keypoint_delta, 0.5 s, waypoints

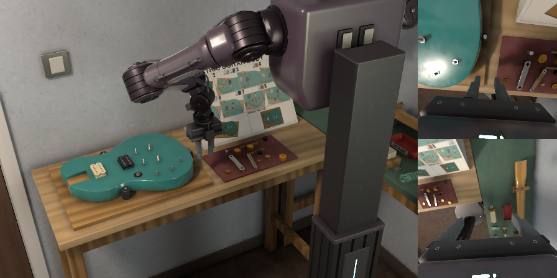R 488 636 1672, 0 100 0, 93 0 38, 110. L -45 955 1456, 0 100 0, 89 0 46, 31. Base. Camera 1045, -2 52 85, 100 3 0

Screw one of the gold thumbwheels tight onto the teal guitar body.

R500500500 L576540503500501499500501499 B500500500
